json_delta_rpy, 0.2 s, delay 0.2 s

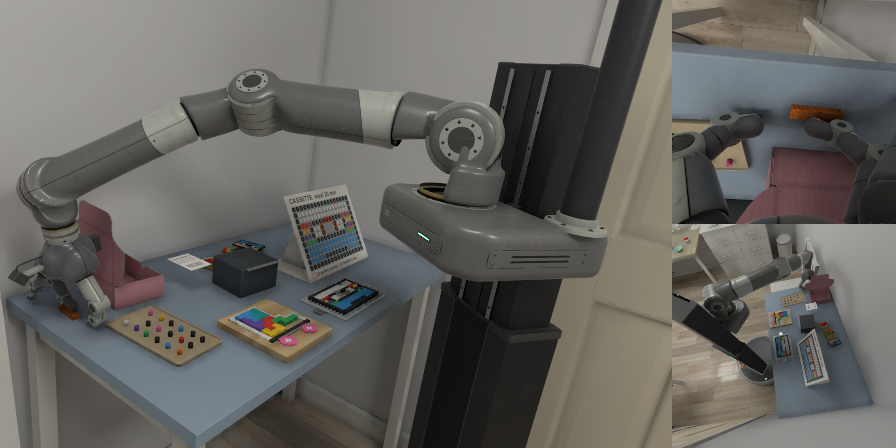R 674 -285 13, -15 -14 -98, 61 -79 1, 41, tips 0 -33 158, 30 125 157, 0 31 160, -30 124 157. Base. Camera 564 683 527, -37 -88 -29, -93 35 13

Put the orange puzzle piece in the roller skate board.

{"arm": {"position": {"x": -3.7, "y": 18.6, "z": 0.3}, "grip": 0.28}}
